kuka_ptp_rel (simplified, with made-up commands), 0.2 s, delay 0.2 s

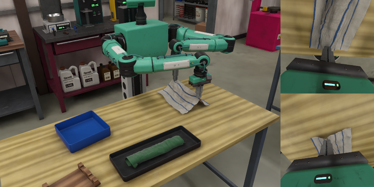R joints 90 11 -86 75 89 -93 70, 648 23 86, 1 0 -100, -8 -100 0, 2. L joints 86 27 -82 127 90 -97 96, 397 46 88, 1 0 -100, -7 -100 0, 1. Torso joints 512. Base. Camera 1521 -780 736, -78 40 -48, 47 88 -4

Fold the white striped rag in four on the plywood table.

R: PTP_REL {A1 2.32, A2 0.34, A3 1.41, A4 -0.48, A5 1.68, A6 -2.38, A7 -0.49}
R: GRIP(0.0)
L: PTP_REL {A1 5.41, A2 -0.86, A3 -0.03, A4 -1.67, A5 5.12, A6 0.75, A7 0.13}
L: GRIP(0.0)
SET_torso({t1 -4.2})
